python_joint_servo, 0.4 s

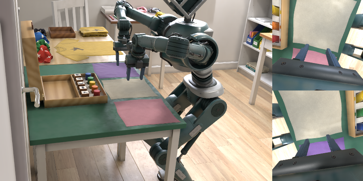R joints 111 46 -103 129 -76 73 -9, 333 -110 864, 0 18 -98, 100 -1 0, 58. L joints 116 43 -107 129 -74 69 -9, 333 100 865, 1 -18 -98, -100 0 -1, 59. Torso joints 248. Base. Camera 848 1655 1525, -29 -86 -41, -95 29 6
right.servo_j([1.934, 0.803, -1.789, 2.258, -1.322, 1.276, -0.157])
right.gripper.move(0.058)
left.servo_j([2.017, 0.748, -1.875, 2.247, -1.290, 1.203, -0.154])
left.gripper.move(0.059)
torso.move(0.248)
base.move(0.000, 0.000, 0.000)

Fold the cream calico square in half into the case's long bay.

right.servo_j([1.884, 0.800, -1.825, 2.271, -1.399, 1.237, -0.139])
left.servo_j([1.966, 0.740, -1.911, 2.256, -1.367, 1.164, -0.135])
